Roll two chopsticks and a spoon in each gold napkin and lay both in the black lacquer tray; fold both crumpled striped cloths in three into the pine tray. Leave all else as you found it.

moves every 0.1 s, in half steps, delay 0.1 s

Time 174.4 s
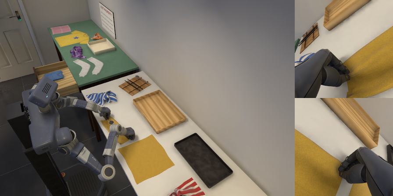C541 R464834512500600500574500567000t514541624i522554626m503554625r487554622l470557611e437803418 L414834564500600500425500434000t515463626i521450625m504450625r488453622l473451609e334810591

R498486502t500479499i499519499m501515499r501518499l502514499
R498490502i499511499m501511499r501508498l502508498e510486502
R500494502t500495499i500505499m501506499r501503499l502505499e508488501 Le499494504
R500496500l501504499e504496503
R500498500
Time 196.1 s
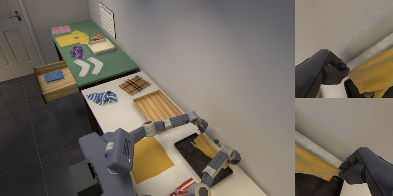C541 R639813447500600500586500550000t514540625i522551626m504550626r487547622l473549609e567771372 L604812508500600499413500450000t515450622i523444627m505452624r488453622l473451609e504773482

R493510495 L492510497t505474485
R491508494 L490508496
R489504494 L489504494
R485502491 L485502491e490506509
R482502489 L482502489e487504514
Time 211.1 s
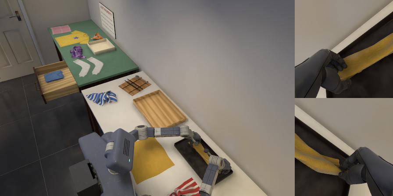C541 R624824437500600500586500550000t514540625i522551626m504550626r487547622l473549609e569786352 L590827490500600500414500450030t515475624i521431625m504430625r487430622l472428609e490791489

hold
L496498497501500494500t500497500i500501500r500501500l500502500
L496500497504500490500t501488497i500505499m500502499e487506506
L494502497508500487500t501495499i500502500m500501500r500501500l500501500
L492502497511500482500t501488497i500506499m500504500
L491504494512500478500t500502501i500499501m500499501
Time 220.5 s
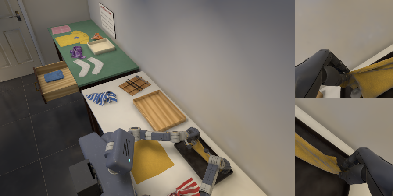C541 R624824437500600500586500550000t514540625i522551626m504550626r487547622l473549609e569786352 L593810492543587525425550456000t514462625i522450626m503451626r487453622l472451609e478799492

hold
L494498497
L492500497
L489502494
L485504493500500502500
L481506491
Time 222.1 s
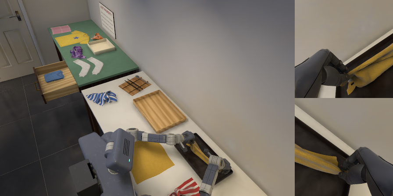C541 R624824437500600500586500550000t514540625i522551626m504550626r487547622l473549609e569786352 L583816486535592520421540454000t514462625i522450626m503451626r487453622l472451609e473802492

L489518492494500511500
L489520494494500511500
L491520494494500511500
L490522496494500511500
L494520497494500511500
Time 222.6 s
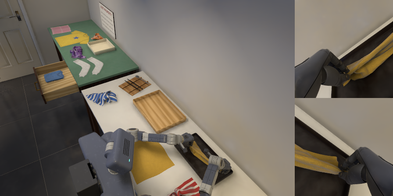C541 R624824437500600500586500550000t514540625i522551626m504550626r487547622l473549609e569786352 L580821485525596515418529452000t514462625i522450626m503451626r487453622l472451609e474802492

L496520497494500511500
L496520497494500511500
L496522499492500511500
L496520499492500511500e508492501
L496520499494500509500e510490502
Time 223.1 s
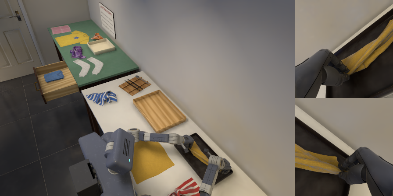C541 R624824437500600500586500550000t514540625i522551626m504550626r487547622l473549609e569786352 L579828484515598509415518450000t514462625i522450626m503451626r487453622l472451609e476802491

L498518500496500510500
L498512500497500508500
L498506500497500504500
hold
hold
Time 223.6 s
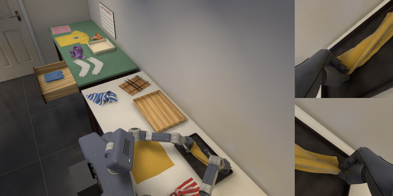C541 R624824438500600500586500550000t514540625i522551626m504550626r487547622l473549609e569786352 L578832484508600505414509450000t514461625i522450626m503451626r487453622l472451609e477800491

L496500499
hold
Lt503478492i498512495m502505497l500499500
L498498502t502492497i499499500m501493500r499489502l497490502
Lt500519501i501474503m500477502r498470503l497473503
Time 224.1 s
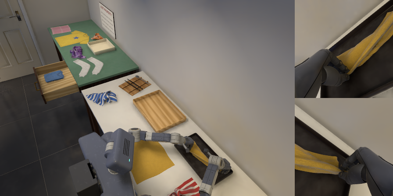C541 R623824438500600500586500550000t514540625i522551626m504550626r487547622l473549609e569786352 L578832483508600504414509450000t514462626i522450626m503451626r487453622l472451609e477801491

Lt500537499i500462501m500459500r500459500l499460499
Lt500539499i499462500m500468500r501466498
Lt500524498r502481497l503481495
Li499488497m500490498r501492498l503491497
hold
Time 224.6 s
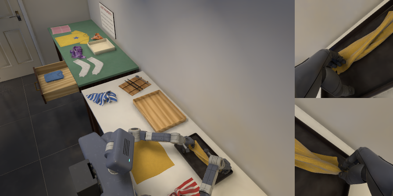C541 R624824437500600500586500550000t514540625i522551626m504550626r487547622l473549609e569786352 L578832484508600504414509450072t515498625i521411627m504412627r487408622l470409609e477801491

hold
Li500499500r500499500
hold
L498496498
L498494498500500502500
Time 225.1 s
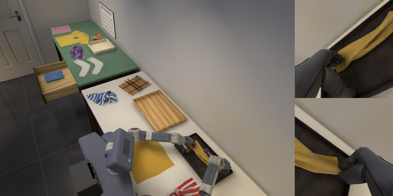C541 R624824437500600500586500550000t514540625i522551626m504550626r487547622l473549609e569786352 L578832484508600504414509450080t515501624i521406626m504405625r487405621l472404607e477801491

L500492500
L500488502
L500482502498500502500
L502478502
L501480504497500504500
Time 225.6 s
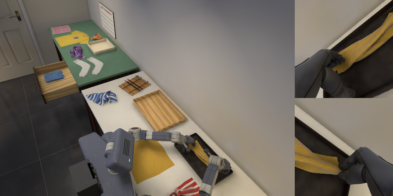C541 R624824437500600500586500550000t514540625i522551626m504550626r487547622l473549609e569786352 L578830484507600504414508450080t515501624i521406626m504405625r487405621l472404607e478799492

L501486506
L503490507500500502500
L505494509500500502500
L506496511500500502500
L508496514498500502500
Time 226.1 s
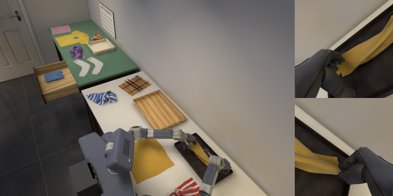C541 R624824437500600500586500550000t514540625i522551626m504550626r487547622l473549609e569786352 L580826486504600502414505450080t515501624i521406626m504405625r487405621l472404607e480796492

L510496514498500502500
L511496516500500502500
L511496518500500502500
L511496518500500502500
L511498516500500502500
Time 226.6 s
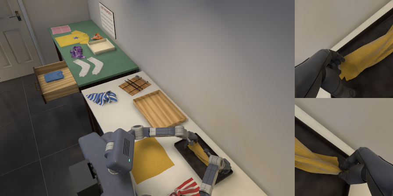C541 R624824437500600500586500550000t514540625i522551626m504550626r487547622l473549609e569786352 L583826490502600501414502450080t515501624i521406626m504405625r487405621l472404607e483794492

L512498514
L510496514
L506496513500500502500
L505498509
hold
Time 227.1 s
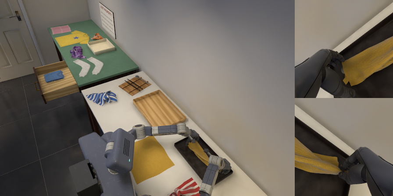C541 R624824437500600500586500550000t514540625i522551626m504550626r487547622l473549609e569786352 L586825495500600500414500450080t515501624i521406626m504405625r487405621l472404607e486791491

L500498500
hold
L498498500
hold
Lt500498500i500502500m500502500r500502500l500501500
L500500502t501495500l500502501
L504500503t500498500
L507502505t500494500i500503500m500502500
